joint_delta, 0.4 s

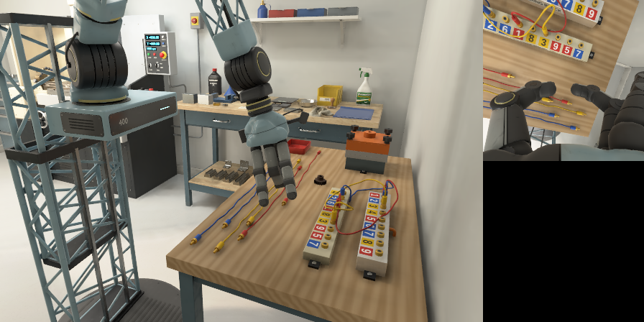R joints 29 31 27 132 90 -12 -20, 623 -51 1029, 33 -2 -94, 16 -98 8, 25, tips 0 -25 158, 30 125 157, 0 23 160, -30 122 159. Torso joints 649. Base. Camera 775 -762 1350, -32 88 -35, 94 34 0

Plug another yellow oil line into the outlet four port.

R604535612476733413142499t500499500i500500500m500500500r500504496 B500500500
